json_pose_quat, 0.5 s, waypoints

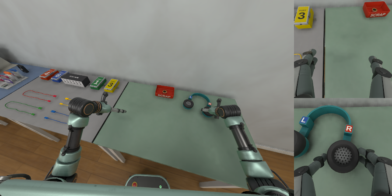R 579 -441 844, 57 -15 -81, -20 -98 4, 77, tips 0 -48 145, 12 45 147, -12 46 146. L 502 232 951, 58 -21 -78, -35 -94 0, 126, tips 0 75 145, 12 -74 147, -12 -74 147. Base. Camera 131 4 1461, 67 3 -74, 5 -100 0
{"right": {"position": [0.579, -0.441, 0.844], "rotation": [0.050, 0.946, -0.090, 0.308], "gripper": 0.077, "thumb": [0.000, -0.048, 0.145], "index": [0.012, 0.045, 0.147], "middle": [-0.012, 0.046, 0.146]}, "left": {"position": [0.502, 0.232, 0.951], "rotation": [0.056, 0.930, -0.167, 0.323], "gripper": 0.126, "thumb": [0.000, 0.075, 0.145], "index": [0.012, -0.074, 0.147], "middle": [-0.012, -0.074, 0.147]}, "base": [0.000, 0.000, 0.000]}

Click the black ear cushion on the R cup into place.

{"right": {"position": [0.584, -0.441, 0.871], "rotation": [0.067, 0.948, -0.040, 0.307], "gripper": 0.082, "thumb": [0.000, -0.051, 0.145], "index": [0.012, 0.049, 0.147], "middle": [-0.012, 0.049, 0.146]}, "left": {"position": [0.502, 0.231, 0.951]}}
